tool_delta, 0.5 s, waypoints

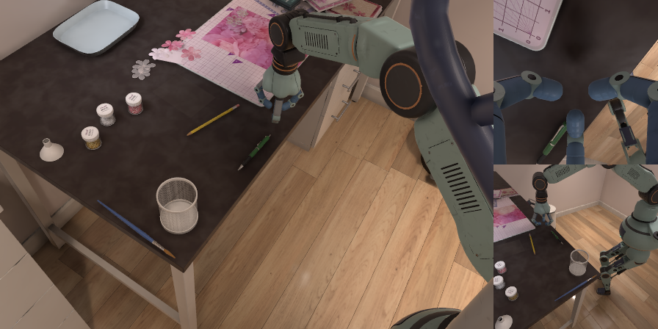R 139 794 749, 1 100 0, 81 0 -59, 28, tips 0 -22 132, 19 11 132, -19 11 132. Camera 1685, 6 81 59, 100 -8 0

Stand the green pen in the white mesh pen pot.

R425526491501500498501t500501501i500500499m500500499
